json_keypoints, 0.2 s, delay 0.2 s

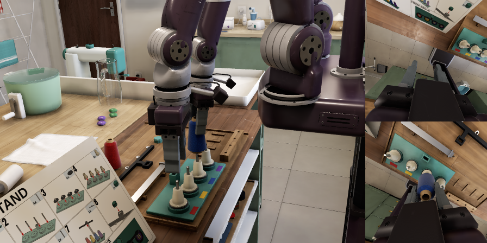R 332 52 194, 8 8 -99, 66 -75 0, 42. L 246 411 281, 1 0 -100, 18 -98 0, 46. Base. Camera -40 1059 650, 35 -86 -38, -93 -36 -4
{"right": {"points": [321.9, 43.1, 313.5, 311.1, 75.8, 194.3, 352.5, 29.1, 194.1]}, "left": {"points": [245.0, 411.5, 401.1, 251.9, 379.1, 281.1, 239.8, 443.8, 281.0]}, "base": [0.0, 0.0, 0.000]}

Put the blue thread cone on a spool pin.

{"right": {"points": [321.6, 43.0, 309.0, 314.3, 72.0, 189.9, 349.2, 32.7, 189.7]}, "left": {"points": [244.7, 411.3, 401.1, 251.6, 379.0, 281.2, 239.5, 443.8, 281.1]}, "base": [-0.1, 0.1, 0.000]}
